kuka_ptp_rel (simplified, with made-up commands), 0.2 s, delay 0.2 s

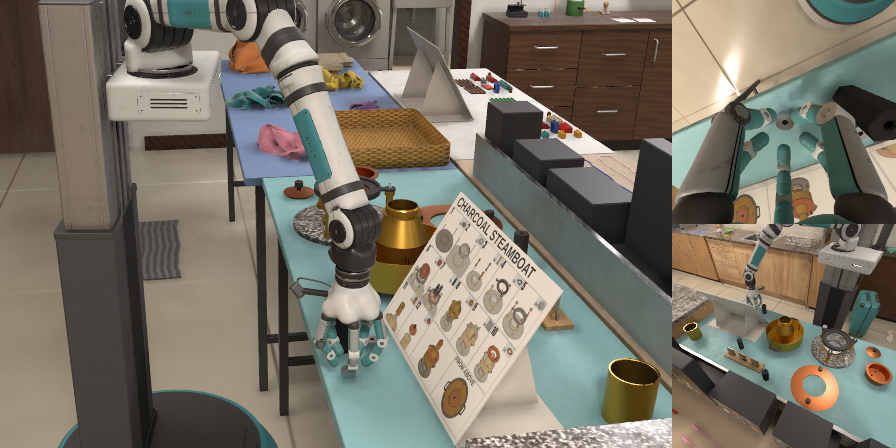R joints 52 73 73 0 34 -72, 430 -479 44, -1 1 -100, 94 33 0, 41, tips 0 -28 147, 27 -9 146, 17 23 147, -17 23 147, -27 -8 147. Torso joints 860. Base. Camera 325 -1762 847, 5 92 -39, 100 -5 2

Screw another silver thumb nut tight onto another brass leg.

PTP_REL {A1 -0.03, A2 0.09, A3 -0.14, A4 0.00, A5 0.06, A6 0.03}
